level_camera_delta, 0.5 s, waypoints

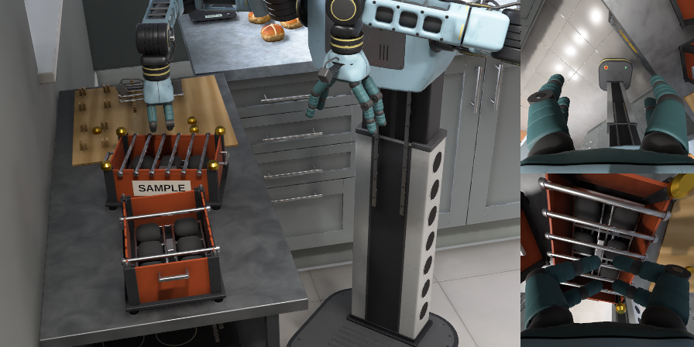R -256 817 1560, -2 100 -5, -17 5 98, 12, tips 19 -14 109, 19 14 109, -19 14 109, -19 -14 109. L 136 664 1309, 0 100 0, -83 0 56, 112, tips 19 66 131, 19 -66 131, -19 -66 131, -19 66 131. Base. Camera 960, -2 51 86, 100 4 0

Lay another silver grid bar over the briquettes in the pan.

R467517708498499498499t500500500i500500500m500500500r500501499 L500500500 B500500500
